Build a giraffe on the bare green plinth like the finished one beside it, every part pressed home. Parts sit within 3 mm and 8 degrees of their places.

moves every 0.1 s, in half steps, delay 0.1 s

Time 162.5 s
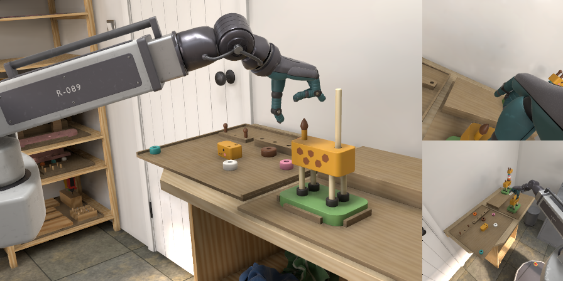C516 R545558502520595522591473531054t515498622i516598620m506537587r491532578l481532571e487524478

R491532594508526512500t500509500
R491536606510528512500t500503500i500495501
R490540612512530513500i500497500
R490544612514530513500t499500500i500496501
R490546612514530511500t500501500i500497500
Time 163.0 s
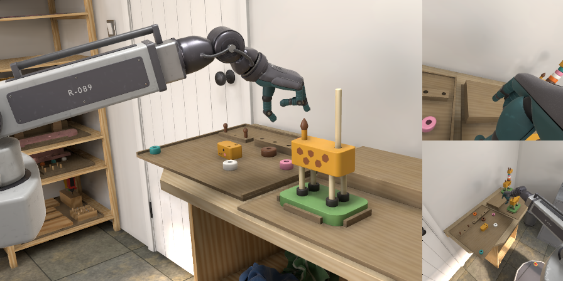C516 R542567527516595525598482506039t515508622i515588622m506537587r491532578l481532571e484529502

R488548610515530509500t500502500
R488550608515530509500t500499500i499497500
R489554606515528509500t500501500i499500500
R489556606515528507500t500501500
R490554600515526505500
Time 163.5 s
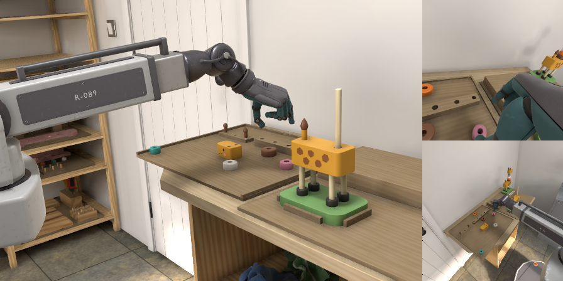C516 R539580557516593533597492478037t515509622i515584623m506537587r491532578l481532571e482539531

R490550590515524505500
R492546572511520504500i500499500
R495540554510514502500
R497532536506508501500
R498518520504504501500
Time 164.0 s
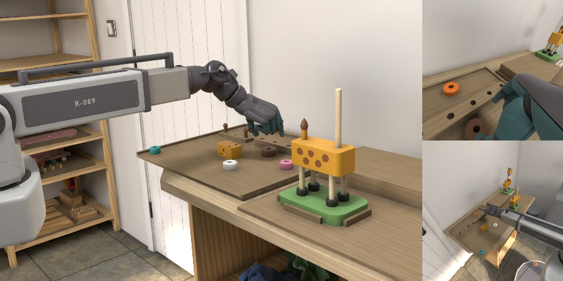C516 R536593579520590539591498458035t515510622i515584623m506537587r491532578l481532571e481550552

R500510508
hold
hold
R502498498
hold
hold
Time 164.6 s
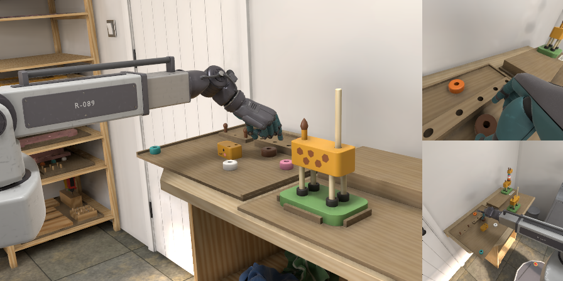C516 R536596583521589541590499456035t515510622i515584623m506537587r491532578l481532571e481552555

hold
R503500496
hold
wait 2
R502512498500502502500
R502524498
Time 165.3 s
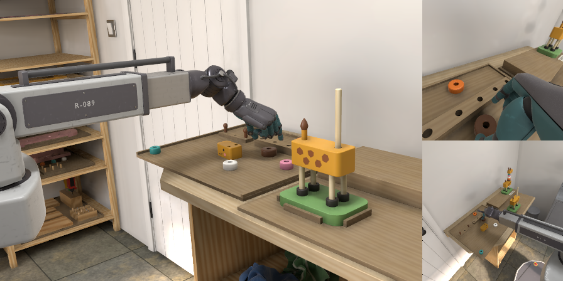C516 R536596582521589540590499456035t515510622i515584623m506537587r491532578l481532571e481552555

R502530498
R502532498502500500500
R502532498
R500526498
R500518498
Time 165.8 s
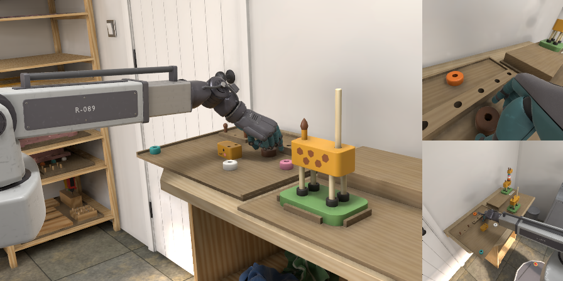C516 R536604582520589541590500455035t515510622i515584623m506537587r491532578l481532571e481558555

R502510498
R502504498
hold
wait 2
Rt500502500i500493500
Rt500506500i500491500
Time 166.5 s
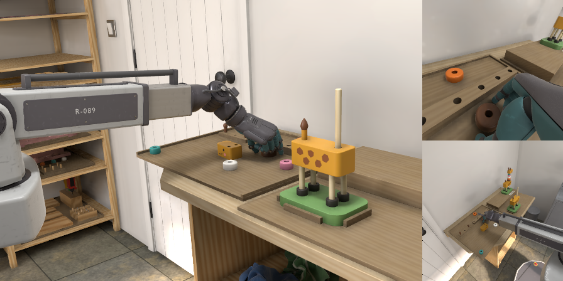C516 R536606582520589541590500455035t515510622i515584623m506537587r491532578l481532571e481561555

Rt500509500i500491500
Rt500510500i500494500
Ri500496500
Rt500502500
Rt501499499i501495500m500499499r500499499l501500499
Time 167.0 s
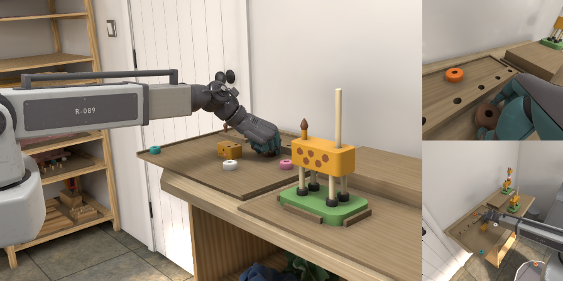C516 R536606582520589541590500455021t515520622i515575623m506537587r491532578l481532571e481561555

Rt501506498i502488499m500498496r500499496l502500497
Rt501513496i502483497l502499496
Rt501515497i501486498m500498496r500499496l502499496
R502496498t501518496i501483497m500498496r500499496l502499496
R502486498m500498496r500499496l502500496
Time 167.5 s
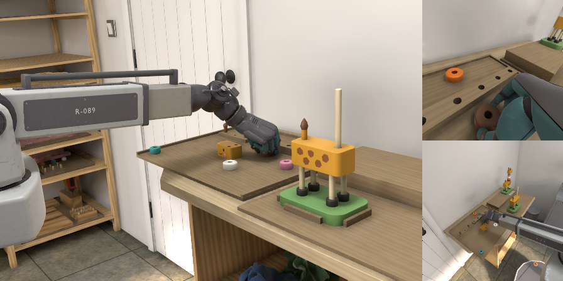C516 R536606582520589541590500455019t515519622i515571623m506534583r492530574l483531567e481561555

R503470495t501518496i502482497m500499496r500499496l501500496
R505454485500496500500m500499496r500499496l501500496
R509442465500490500500m500499496r500499496l501500496
R516434442500484500500m500499496r500499496
R522430423500478500500t502519496m500499496r500499496l500500497
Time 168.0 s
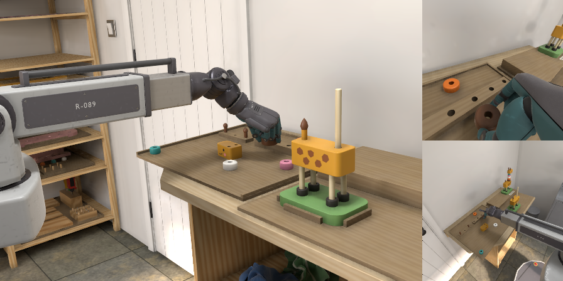C516 R537595577518589542592500460018t515519622i515571623m506532577r492529569l483530560e482553551

R524428411500474500500m500499496r500500496
R525428405500472500500
R526430403500472500500t502516496i502483497m500500497r500500497
R526430401500472500500t502515496i502484497r500500497
R528430402500472500500t501514497i502485497m500501498l501501500
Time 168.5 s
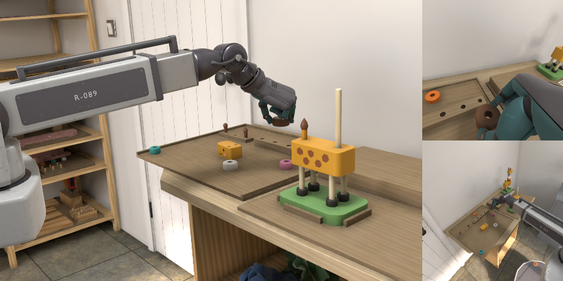C516 R543576553507589545599500483017t515519622i515571623m507531572r492528565l483530557e488537524

R528432402500472500500
R528434402500470500500t501517496i502484497
R526436401500470500500t501518496i502483497
R526438399500470500500t501519496
R528440400498470500500i502482497
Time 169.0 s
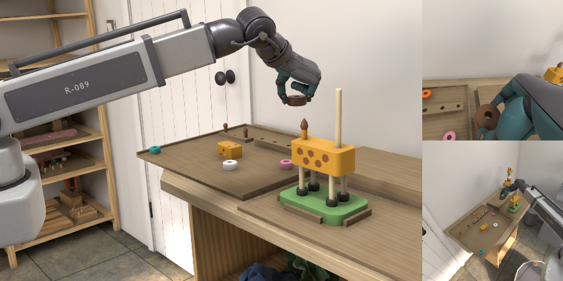C516 R549557526495589545599500510018t515519622i515571623m507532570r492528564l483531556e499522496

R528440400498470500500
R529442398500470500500
R529442396500470500500t501515497i502483497
R528450402500470500500t501512497i502486497
R525460407500472502500t501510498i502488498
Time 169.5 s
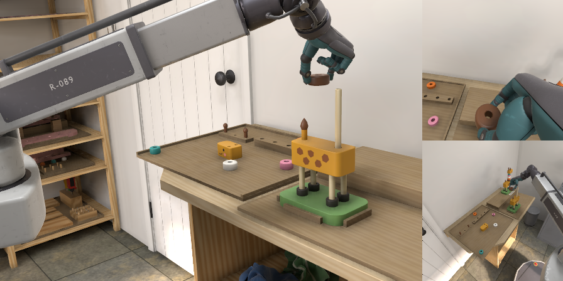C516 R556541499483589542593500538018t515519622i514571623m507532570r492528564l483531556e515507468

R522478421500476502500t501510498i502489498
R519498438500480500500t501517496i502484497
R513510458500486500500t501518496i502483497
R507512475t501519495i502482496
R504508489498496502500t502519495
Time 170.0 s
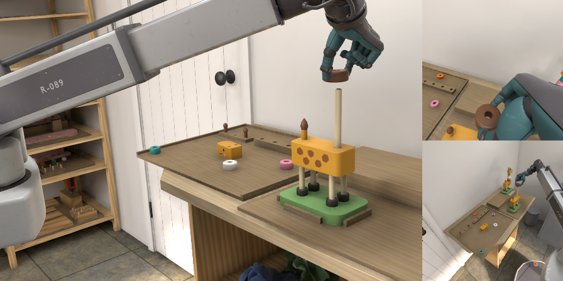C516 R560538481476589538584500554018t515519622i515571623m507532570r492528564l483531556e527503449

Ri503481496
R502500500500500500500
hold
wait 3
R501500504
hold
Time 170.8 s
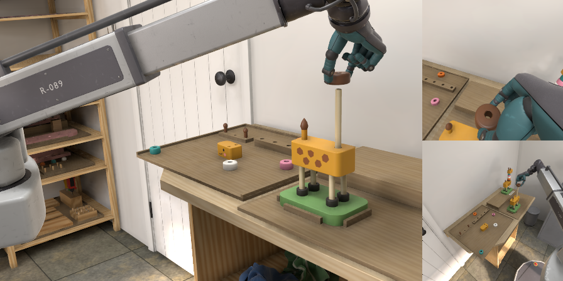C516 R560539480475589538584500555018t515519622i516571623m507532570r492528564l483531556e528503447

hold
hold
R500502500
R500506500
R500510500
R502510500
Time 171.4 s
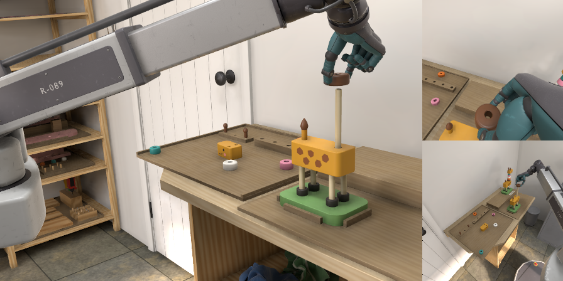C516 R560540480475589538584500555018t515519622i516571623m507532570r492528564l483531556e528504448

R504512503
R505512503
R504512503
R502510502
R500512502
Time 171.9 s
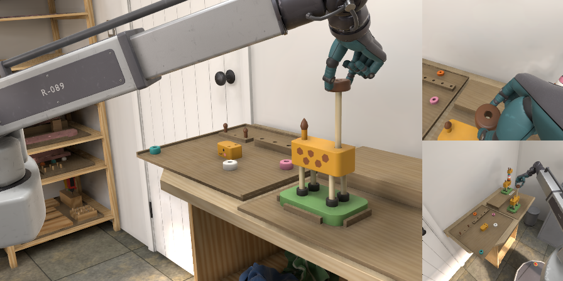C516 R560543481475589538584500555018t515519622i516571623m507532570r492528564l483531556e528506448

hold
hold
hold
R502512500
R502524500
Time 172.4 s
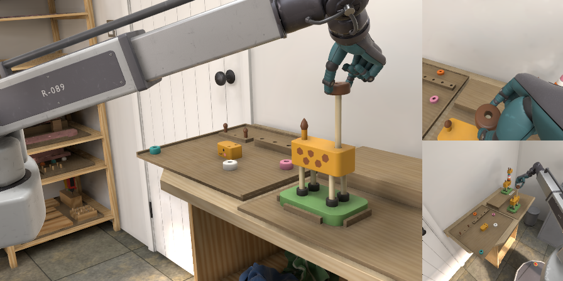C516 R560544481475589538584500555018t515519622i516571623m507532570r492528564l483531556e528508448

R502534502t503518496
R502542502
R500556500
R500564500
R502564502
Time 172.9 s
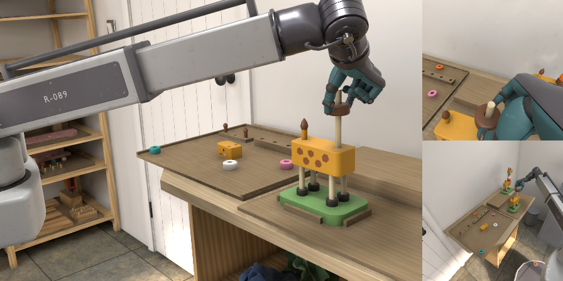C516 R560556481475589538584500555018t516519622i516571623m507532570r492528564l483531556e528516448

R502558502
R500548502
R500540502t502516496i502483497
R500528502t501514497i501485498
R502518502t501510498i501489498
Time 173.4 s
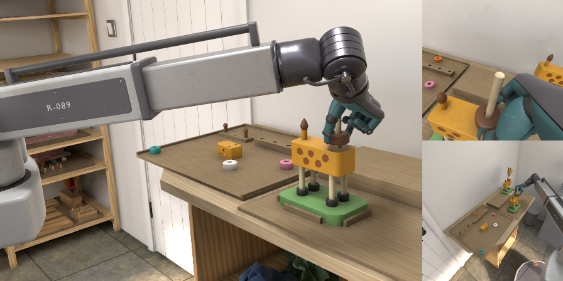C516 R560569481475589538584500555018t516519622i515571623m507532570r492528564l483531556e527529448

R502510502t500503500i500496500r500500499
Rt501500500i501500500r500500501l500499500
R500502500t501500500i500501500r499500500l499500500
Rt500499500r500500499l500501500
Ri500500499r500500499l500501500
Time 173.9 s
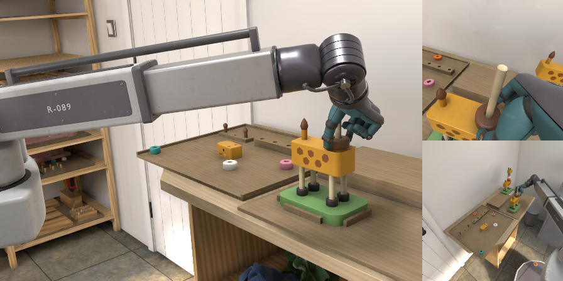C516 R560571481475589538584500555020t516517622i515573623m507532570r492528564l482531556e527531448

Rt499497500i500503500l501500500
Rt499494500i500508500m500500504r500500503l501499504
R502496502t500502500i500501500m500501508l500500504
R502484502t500501500i500502500m500501506r499501509l500500506
R502466502t500499500i500504500m500503510r499501506l500499506
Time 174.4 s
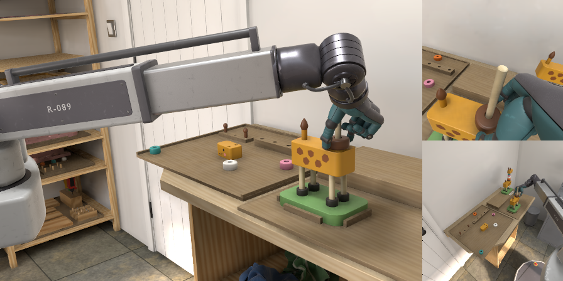C516 R560570481475589538584500555026t515514622i515577623m507533576r492528567l483531559e527531448

R502444502i500506500l500501508
R500426508500502500500m500502507r500501503l500501504
R500404518500504500500r500501503l500501503
R503398537500506500500m499501503r500501503l500501502
R502428572500512500500r500501503l500501502
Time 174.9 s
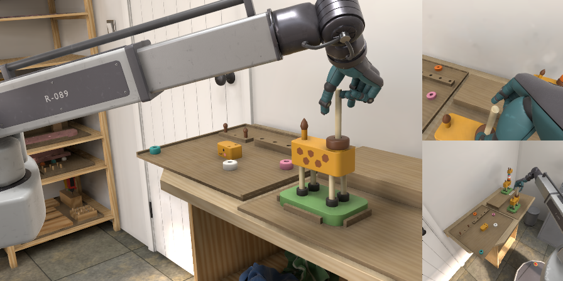C516 R561551484476589538585500553032t515512622i515583623m507535585r492530575l482531567e527516450

R502468602500518500500l500501502
R503506619498522500500l500501503
R504532623498524500500
R504544623500524498500
R502548621500522498500l500500501
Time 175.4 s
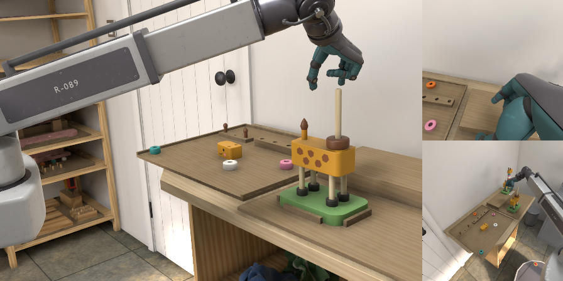C516 R561549512483590540593501537032t515512622i515583623m506536586r492531578l482533570e522510475

R503552619500522498500
R503554619498522500500
R503554619498522500500
R503556617500522498500
R503558615500522498500
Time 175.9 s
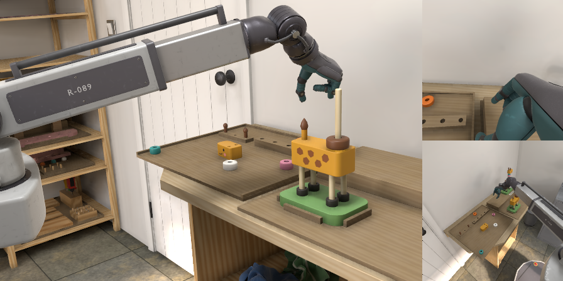C516 R562562544492590542598501518032t515512622i515583623m506536586r492531578l482532570e516522505

R503560615498522500500
R503562615498522500500
R504564613498522500500
R502564613500522500500
R503564609500520500500
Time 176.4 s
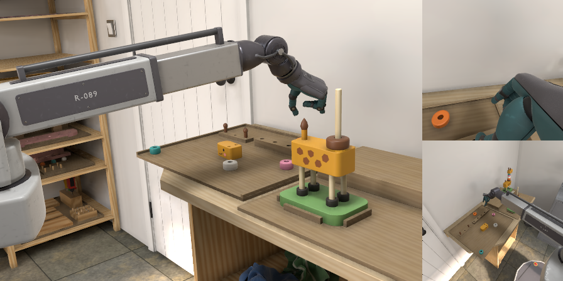C516 R563577572500591541600501499032t515512622i515583623m506536586r492531578l482532570e513535537

R503560598500518498500
R501554586498516500500
R501546567500514500500
R503536547500510500500
R503526527500506500500
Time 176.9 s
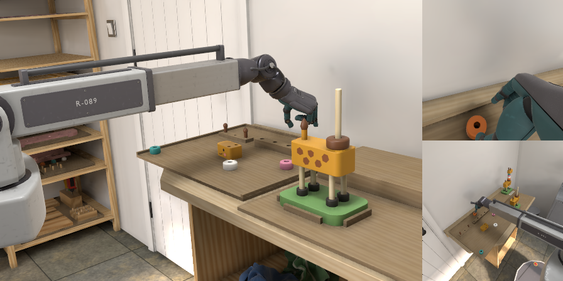C516 R563593599507591540598500482032t515512622i515583623m506536586r492531578l482532570e512548564

R501514515
hold
hold
hold
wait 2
R501498494
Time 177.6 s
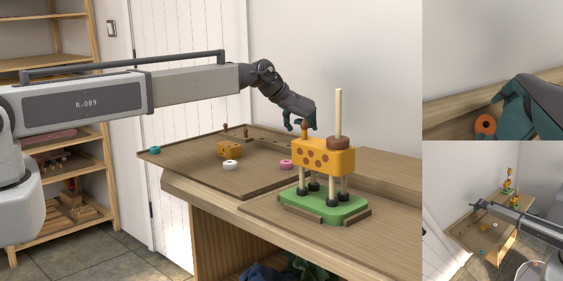C516 R563596602508591540598500480032t515512622i515583623m506536586r492531578l482532570e512551568

hold
hold
hold
R502512500
R502524500
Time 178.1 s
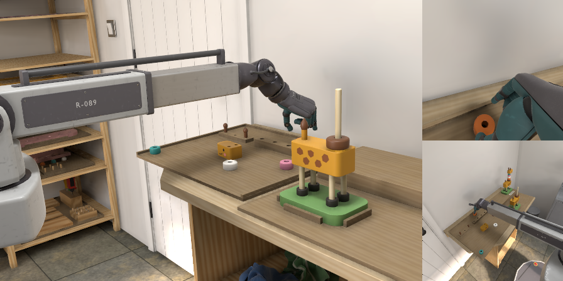C516 R563596601508591540598500480032t515512622i515583623m506536586r492531578l482532570e512551568

R502532500
R502532498
R502530498
R502526498
R500518498
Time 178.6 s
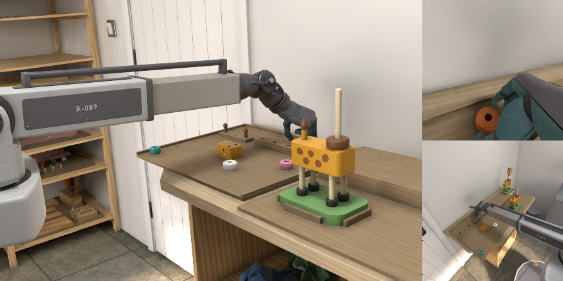C516 R564604601508591540598500480032t515512622i515583623m506536586r492531578l482532570e512558568

R500510498
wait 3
Rt500503500i500499500
Rt500507500i500495500
Rt500510500i500492500
Rt500510500i500490500
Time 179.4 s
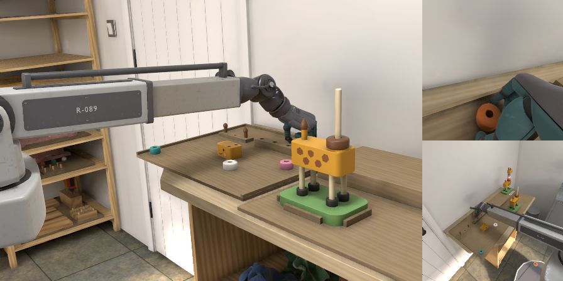C516 R564606601508591540598500480029t515515622i515581623m506536586r492531578l482532570e512560568

Ri500491500
Ri500496500
Rt500497499i500494499
Rt501504498i501488498m501499497r500499497l501499498
Rt501512496i502482497m501498496r500499496l501499496
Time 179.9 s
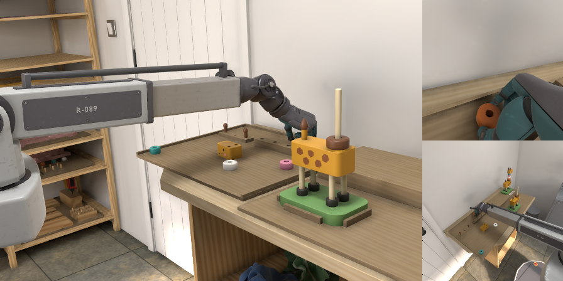C516 R564606601508591540598500480019t515521623i515573623m506536586r492531578l482532570e512560568

Rt502516495m501498496r500499496l502499496
R502494498t502519495i502483497m500498496r500499496l502500496
R502486498m500498496r500499496l502500496
R502470492t501518496i502481496m500499496r500499496l501499496
R499454484m500499496r500499496l500499496
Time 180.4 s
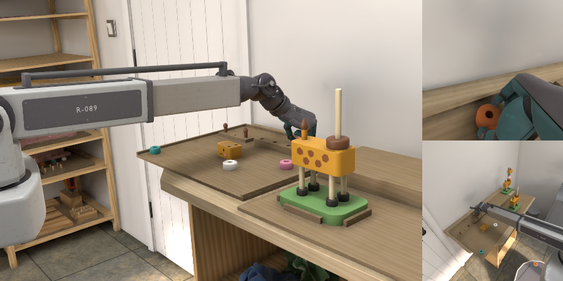C516 R564605601508591540598500480016t515521621i516570623m507533581r492530573l484531564e513559568

R499442463m500499496r500499496l500499496
R498436438500498500500m500499496r500499496
R499436416500496500500m500499496r500499496l501500497
R499434404500496500500
R498434398500496500500m500500497r500500497l500501499
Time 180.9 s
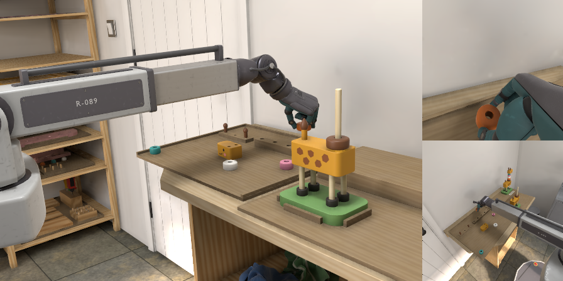C516 R563590589508591540598500482016t515520622i515570623m507532575r492528568l484530559e511546556

R499434396500496500500
R499436396500496500500m500500497r500501498l500501500
R499438396500496500500
R499438396500496500500m500500498r499501498
R497440393500496500500
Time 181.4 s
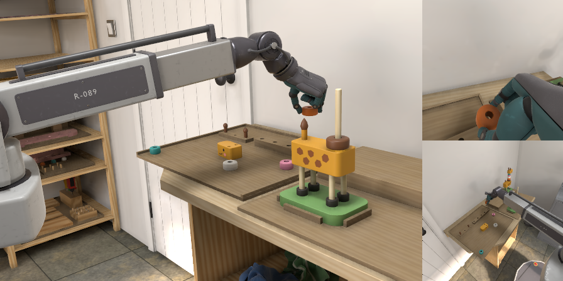C516 R562572561506591540599500485016t515520622i515570623m507532571r492528565l483531557e509531531

R497442393500494500500
R499442394
R499444392500496502500
R499446392500496502500
R498448389500496500500
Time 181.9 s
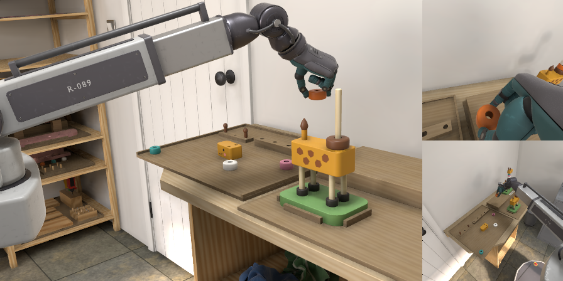C516 R561556532504591541599500490016t515520622i515570623m507532570r492529565l483531557e508518505

R498448389500496500500
R498450389498496500500
R500452390498494500500
R499458394
R500466400500496502500
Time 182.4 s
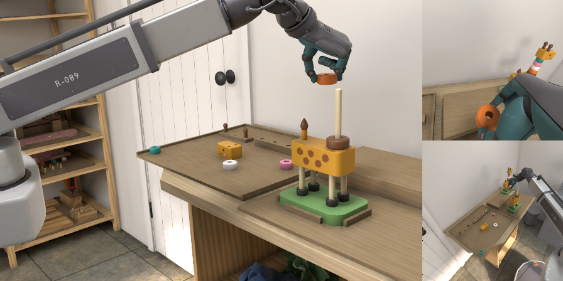C516 R560542502503591541600499494016t515520622i515570623m507532570r492529565l483531557e508506479

R499480416
R499496434500498500500
R501506455500498500500
R501510474
R500508488
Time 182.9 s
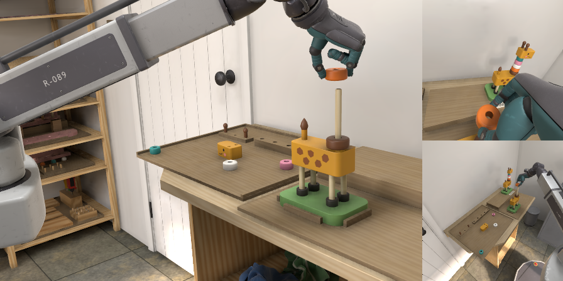C516 R560538482502591541600500497016t515520622i515570623m507532570r492529565l483531557e508503461

hold
R502502500
hold
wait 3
R501500504
hold
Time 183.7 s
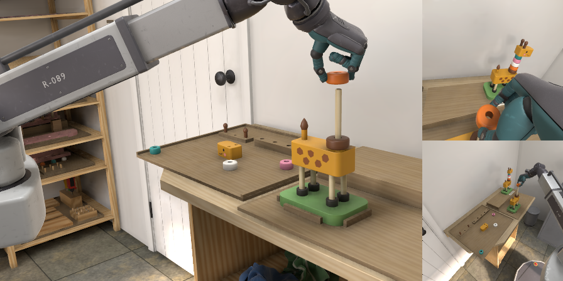C516 R560539480501591541600500497016t515520622i515570623m507532570r492529565l483531557e508503460

hold
hold
R502504500
R502508502
R502512502
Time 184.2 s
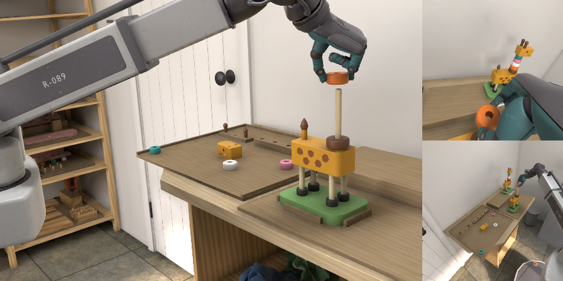C516 R559539480501591541600500497016t515520622i515570623m507532570r492529565l483531557e508504460

R504512501
R504512501
R504510501
R506510501
R504510501
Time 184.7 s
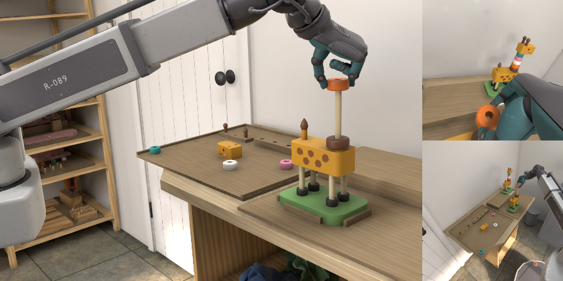C516 R560543481501591541600500497016t515520622i515570623m507532570r492529565l483531557e508506460

R502512500
R500510500
hold
hold
R502510500
